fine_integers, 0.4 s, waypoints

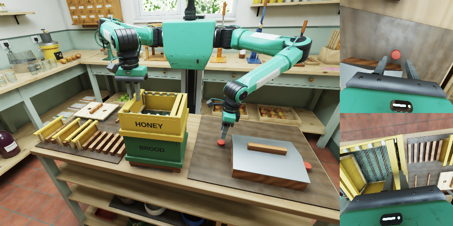R 739 -90 297, 0 0 -100, 7 -100 0, 17. L 611 267 91, 0 -10 -99, -100 0 0, 52. Camera 1273 218 587, -81 -25 -52, -28 96 -4
73898,-8956,29662,31387,1140,21,1688,61053,26731,9116,21729,-21627,1069,5180

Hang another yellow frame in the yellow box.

73840,-8958,29443,31394,1142,28,0,61033,26736,9136,21732,-21625,1075,5180
